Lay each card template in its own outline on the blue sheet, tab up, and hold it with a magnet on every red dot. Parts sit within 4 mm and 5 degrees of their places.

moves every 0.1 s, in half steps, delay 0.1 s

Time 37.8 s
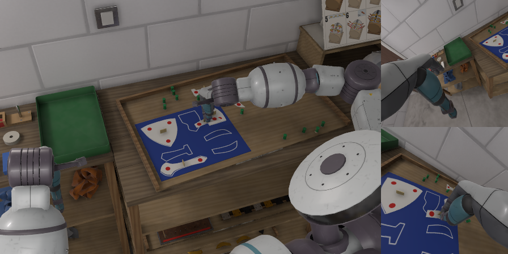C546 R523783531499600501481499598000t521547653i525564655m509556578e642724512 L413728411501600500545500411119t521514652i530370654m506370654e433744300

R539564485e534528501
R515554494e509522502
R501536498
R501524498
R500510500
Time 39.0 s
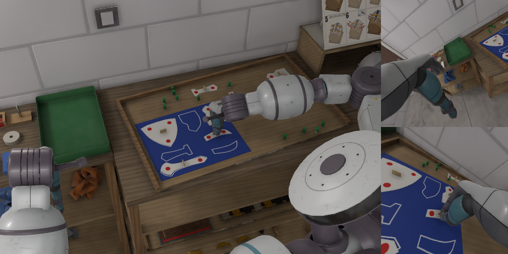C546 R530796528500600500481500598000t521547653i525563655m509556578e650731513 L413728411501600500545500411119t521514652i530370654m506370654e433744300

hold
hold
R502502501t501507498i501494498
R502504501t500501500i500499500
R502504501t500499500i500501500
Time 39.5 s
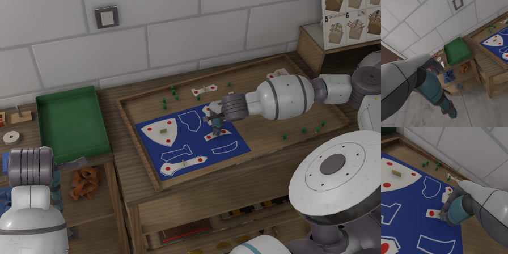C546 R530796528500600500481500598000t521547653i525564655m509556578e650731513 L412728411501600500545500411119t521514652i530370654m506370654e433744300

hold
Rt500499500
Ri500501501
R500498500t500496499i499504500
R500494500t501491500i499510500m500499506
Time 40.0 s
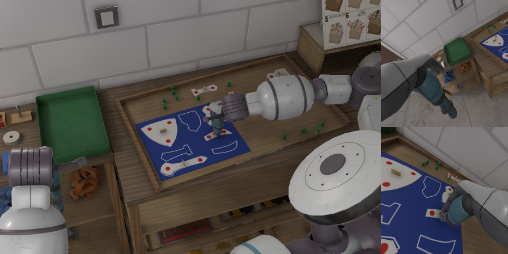C546 R530796528500600500481500598000t521545653i525567656m509556578e650731513 L412728411501600500545500411119t521514652i530370654m506370654e433744300

R502476501t501489500i498514500m500499507
R507456508500502500500i498515501m500500507
R527448533500506500500t500497500i499507499m500501505e525474494
R550454560500514500500t500501500i500501499m500500503e542474491
R567470581500526500500m500500503
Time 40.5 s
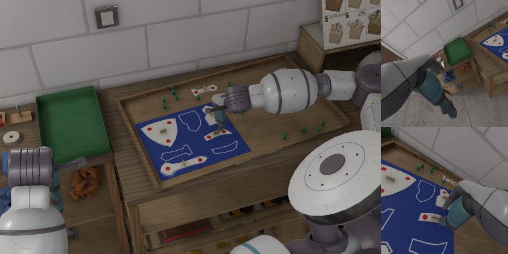C546 R534788533500600500484500599014t522534653i523580655m509556587e652728512 L412728411501600500545500411119t521514652i530370654m506370654e433744300

R572488587500540500500t500503500m500500503
R572498590500548500500t500502500e522504497
R572500590500552500500m500500502e515496496
R575500590501554498500m500499502
R575498590501554498500
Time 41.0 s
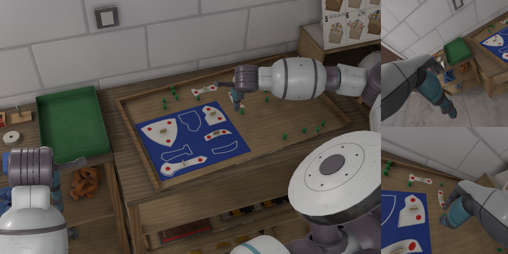C546 R553785555499600499522501598010t522537653i523580655m509555591e661727511 L412728411501600500545500411119t521514652i530370654m506370654e433745300

R575504590501554498500e496508502
R572502590501554498500m500500501e494500501
R572500590501554498500e489500502
R572500590502554497500e479506504
R572500590502554497500e475504503
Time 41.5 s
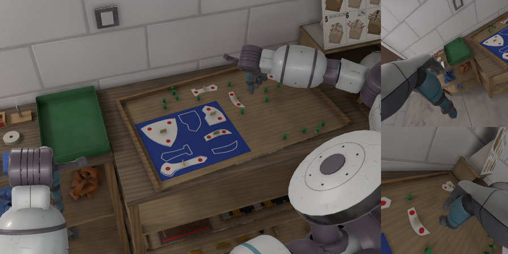C546 R573785578499600499565501576010t522537653i523580655m509555593e661727511 L412728411501600500545500411119t521514652i530370654m506370654e433744300

R572502590501552498500
R574498591503552500500
R575504590501554498500
R574502591502550497500e440508507
R571504589502544497500e430508507
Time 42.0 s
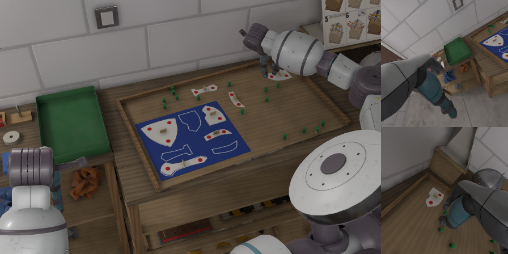C546 R592785601499600499593501537010t522537653i523580655m509555593e652730513 L413728411501600500545500411119t521514652i530370654m506370654e433744300

R562510580504532498500e432510506
R552520564503520500500
R533526540
R514528518
R501518506
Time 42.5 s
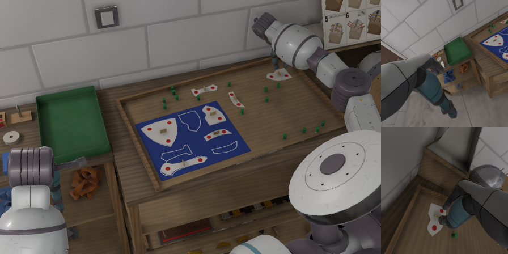C546 R606789617499600499598501517010t522537653i523580655m509555593e637733514 L412728411501600500545500411119t521514652i530370654m506370654e433744300

hold
hold
hold
hold
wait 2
R498500499
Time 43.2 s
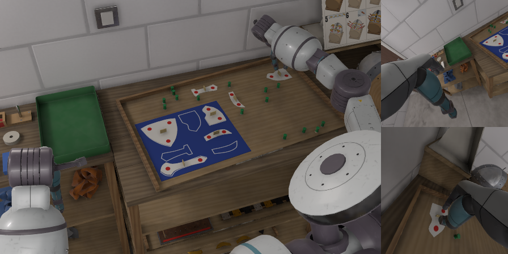C546 R606791618500600500598500518010t522537653i523580655m509555593e637734514 L412728411501600500545500411119t521514652i530370654m506370654e433744300

hold
hold
hold
R500512500t499502500i500496500
R498522499t500504500i501495500
R498528499i501495500
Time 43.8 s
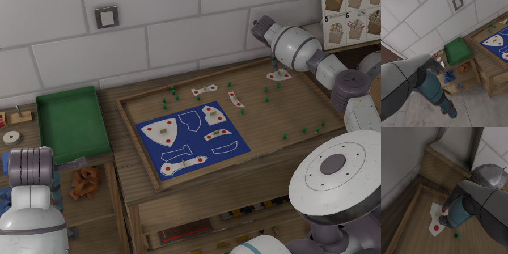C546 R606792618500600500598500518008t521538653i523578655m509555593e637735514 L412728411501600500545500411119t521514652i530370654m506370654e433744300

R500526500t500504500i501495500
R500520500t500504500i500495500
R500510500i500495500
Rt500504500i501495500
R500500500t500504500i501495500
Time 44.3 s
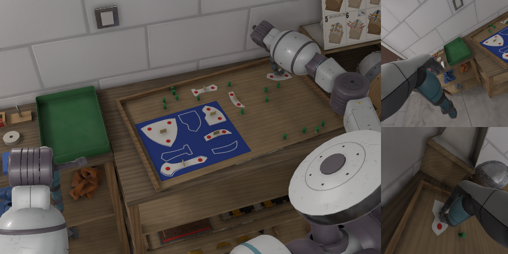C546 R605797618500600500598500518000t522544653i524570655m509555593e637738514 L412728411501600500545500411119t521514652i530370654m506370654e433744300

Rt500504500i501495500
Rt500504500i500497500
Rt499500500
Rt500504499i501494498m500500499
Rt501508497i502490496m500499496
Rt501511496i502488496
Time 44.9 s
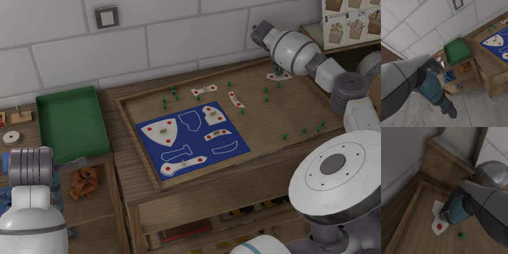C546 R605797618500600500598500518000t521546653i525566655m509555593e637738514 L412728411501600500545500411119t521514652i530370654m506370654e433744300

Rt501511496m500500496
Rm500500496
R500496500m500500496
R500478500t502511497m500500496
R497454498
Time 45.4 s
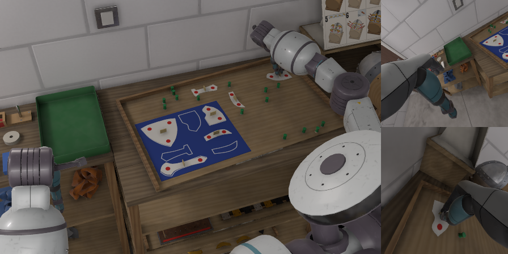C546 R605797618500600500598500518000t521547653i525564655m509554586e637738514 L412728411501600500545500411119t521514652i530370654m506370654e433744300

R479432484500498500500m500500496e502460497
R459426469500494500500e504454498
R433444452500484500500m500500496e514464498
R416474439498472499500e525482497
R408496433498462499500m500501498e530492497
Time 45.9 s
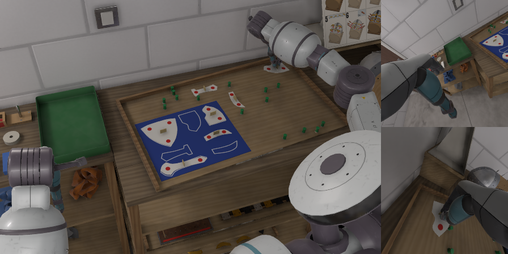C546 R597782612500600501597500523000t521548653i525564655m509554581e639729513 L412728411501600500545500411119t521514652i530370654m506370654e433744300

R408502433500456500500e526490499
R407500434499452502500e522488497
R408500433497450500500
R406500431497450500500
R405500433499450502500e500494500
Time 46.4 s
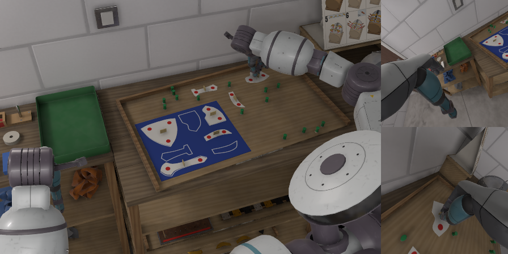C546 R573781595501600501581499559000t521548653i525564655m509555579e645727513 L413728411501600500545500411119t521514652i530370654m506370654e433744300

R406502431499452502500e498494499
R406502431499452502500e493496500
R406504431499450502500e490496500
R407500434499450502500e486492499
R407502434497450500500e480496500
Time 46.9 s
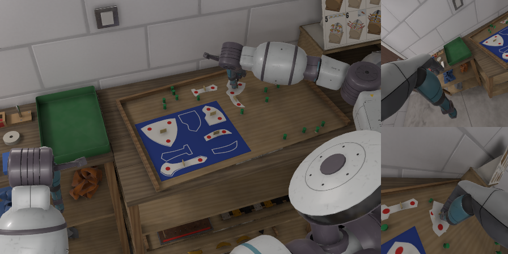C546 R549781577501600501548499588000t521548653i525564655m509555579e643725513 L412728411501600500545500411119t521514652i530370654m506370654e433744300

R407502434497452500500e474500501
R406504431499452502500e474502501
R407500434499452502500e473500499
R405500433499452502500e466500499
R410510434499458502500e460506500
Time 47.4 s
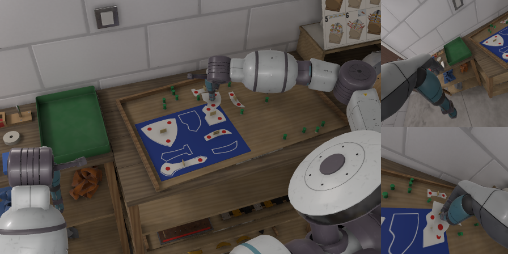C546 R524781560501600501506499600000t521548653i525564655m509555579e636724513 L412728411501600500545500411119t521514652i530370654m506370654e433744300

R422538444499468502500
R439560458499480502500
R463560477
R484552491e492524501
R498536499
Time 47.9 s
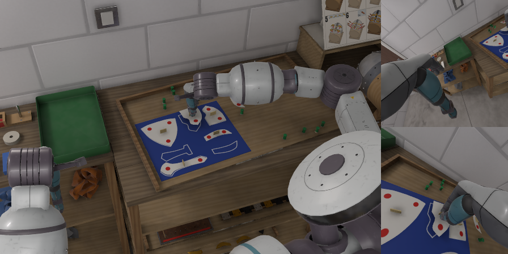C546 R506791547501600500481500598000t521548653i525564655m509555579e627730513 L412728411501600500545500411119t521514652i530370654m506370654e433744300

R500522500
hold
R500506500
hold
hold
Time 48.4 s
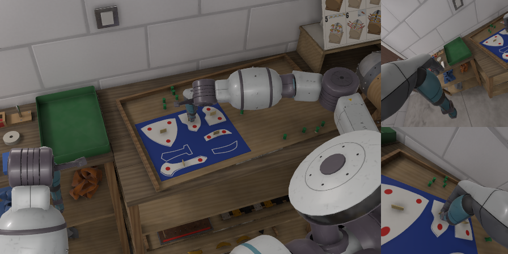C546 R506796546500600500481500598000t521548653i525564655m509555579e626732513 L413728411501600500545500411119t521514652i530370654m506370654e433744300

hold
Rt502506498i501495498
R500502500500498500500t500499500i500499500
Ri500501500
Rt500499500
Ri500501500
Rt500499500i500501500
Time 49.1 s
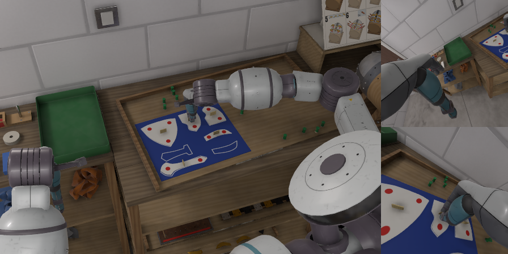C546 R506796546500600500481500598000t521546653i525566655m509555579e627732513 L413728411501600500545500411119t521514652i530370654m506370654e433744300

Rt500495500i499505500m500500501
R500494500500502500500t500491500i498512500m500499507
R500474503t500490500i498512500m500500507
R501454508500498500500t500494500m500499505
R508446529500482500500t500498500m500500503e523476500
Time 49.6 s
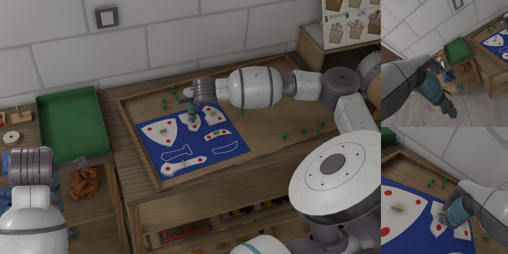C546 R506793547500600500481500598009t521536653i523577655m509555585e626732513 L412728411501600500545500411119t521514652i530370654m506370654e433744300

R516452552500466500500t500501500m500500503e542482501
R522468564500450500500e556496502
R522486564499438502500m500500503e558514504
R520496563499432502500m500500503e553524503
R518502562499430502500e535532504
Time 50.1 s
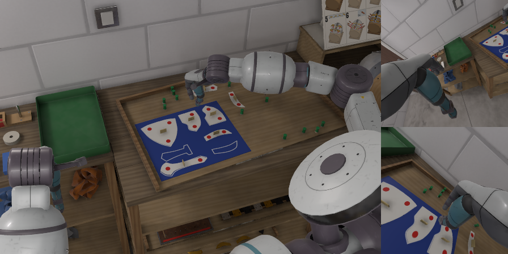C546 R510785560501600500445500583010t521537653i523579655m509554589e636729513 L413728411501600500545500411119t521514652i530370654m506370654e433744300

R517500560500432503500m500500503e523532503
R516500558500436503500
R518500556499438502500
R516502555500438500500
R516502555500438500500
